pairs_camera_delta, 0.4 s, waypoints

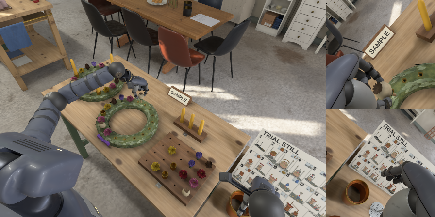R 272 285 641, -4 68 73, 65 -54 53, 96, tips 15 -12 123, 21 106 124, 4 106 125, -13 107 122, -28 104 102. L -119 -70 1078, -4 68 73, -85 35 -38, 16, tips 15 -25 124, 15 -68 125, 6 -45 63, -10 -43 56, -22 -42 51. Base. Camera 869, 4 -68 -73

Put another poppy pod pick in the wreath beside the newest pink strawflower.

R: position x=+0 y=+0 z=+0 | L: position x=-27 y=-43 z=+51 rotation rx=+0.5 ry=-1.3 rz=-1.5 grip=-15 thumb thumb_x=+1 thumb_y=-8 thumb_z=-2 index index_x=+1 index_y=+9 index_z=-2 middle middle_x=+0 middle_y=+0 middle_z=+0 ring ring_x=+0 ring_y=+0 ring_z=+0 little little_x=+1 little_y=+1 little_z=+0 | base forward=+0 left=+0 turn_left=+0.0
